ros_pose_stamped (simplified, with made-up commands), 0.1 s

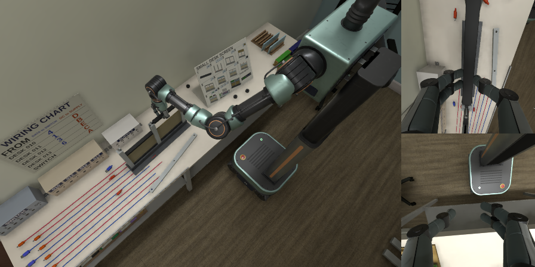R 130 -256 84, -5 4 -100, 2 100 4, 45, tips 0 -31 145, 12 30 146, -12 30 146. L 491 550 267, 4 4 -100, -100 -5 -4, 13, tips 0 16 145, 12 -14 147, -12 -15 146. Base. Camera -81 812 1271, 32 -30 -90, -69 -73 0
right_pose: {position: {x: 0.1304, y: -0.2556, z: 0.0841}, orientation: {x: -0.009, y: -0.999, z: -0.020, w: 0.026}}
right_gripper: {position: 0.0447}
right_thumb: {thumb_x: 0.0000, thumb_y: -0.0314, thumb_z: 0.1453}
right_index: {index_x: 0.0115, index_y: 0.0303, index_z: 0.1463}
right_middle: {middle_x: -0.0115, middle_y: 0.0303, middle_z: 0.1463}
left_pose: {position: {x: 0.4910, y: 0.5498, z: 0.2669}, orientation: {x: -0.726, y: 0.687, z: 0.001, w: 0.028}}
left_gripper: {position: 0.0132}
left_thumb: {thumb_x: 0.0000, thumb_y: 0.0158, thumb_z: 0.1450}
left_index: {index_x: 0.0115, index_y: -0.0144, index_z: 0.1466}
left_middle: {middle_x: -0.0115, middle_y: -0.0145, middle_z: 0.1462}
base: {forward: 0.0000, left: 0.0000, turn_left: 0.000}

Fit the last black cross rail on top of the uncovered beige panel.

right_pose: {position: {x: 0.1305, y: -0.2557, z: 0.0841}, orientation: {x: -0.009, y: -0.999, z: -0.021, w: 0.026}}
right_gripper: {position: 0.0449}
right_thumb: {thumb_x: 0.0000, thumb_y: -0.0317, thumb_z: 0.1453}
right_index: {index_x: 0.0115, index_y: 0.0306, index_z: 0.1463}
right_middle: {middle_x: -0.0115, middle_y: 0.0306, middle_z: 0.1463}
left_pose: {position: {x: 0.4910, y: 0.5501, z: 0.2640}, orientation: {x: -0.726, y: 0.687, z: -0.005, w: 0.026}}
left_gripper: {position: 0.0004}
left_thumb: {thumb_x: 0.0000, thumb_y: -0.0003, thumb_z: 0.1384}
left_index: {index_x: 0.0115, index_y: -0.0017, index_z: 0.1419}
left_middle: {middle_x: -0.0115, middle_y: -0.0026, middle_z: 0.1413}
base: {forward: 0.0000, left: -0.0002, turn_left: 0.000}
